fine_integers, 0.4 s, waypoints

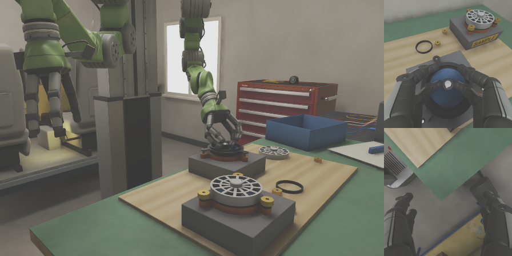R 357 -502 233, 15 2 -99, 78 -61 11, 126, tips 18 -74 147, 18 74 147, -18 74 147, -18 -74 147. L 426 -34 109, 69 -32 -65, -43 -91 0, 34, tips 18 25 147, 18 -25 147, -18 -17 146, -18 17 146. Base. Camera 907 -726 351, -65 72 -23, 74 67 1
35709,-50244,23342,27698,13612,2249,12610,1842,-7385,14667,1842,7366,14673,-1842,7366,14673,-1842,-7366,14673,42587,-3355,10889,26336,-5901,12196,3359,1842,2476,14654,1842,-2482,14680,-1842,-1656,14581,-1842,1729,14566,0,0,0

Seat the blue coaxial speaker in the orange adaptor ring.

35667,-50237,23336,27699,13617,2257,12610,1842,-7381,14669,1842,7362,14675,-1842,7362,14675,-1842,-7362,14674,42522,-3343,9980,26350,-5912,12182,3378,1842,2543,14686,1842,-2515,14687,-1842,530,13574,-1842,-454,13594,0,0,0
